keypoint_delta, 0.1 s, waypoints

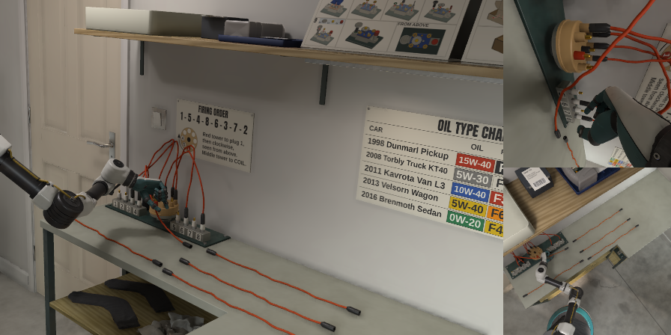R -290 679 1969, 64 63 -43, 57 -2 82, 14, tips 15 26 124, 15 68 126, 7 44 74, -10 40 66, -21 39 59. Base. Camera 1595, 2 25 97, 100 -6 0

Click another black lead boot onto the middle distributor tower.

R571513457486503490486503479t500501500i500498500m500500499r500500500l500500499
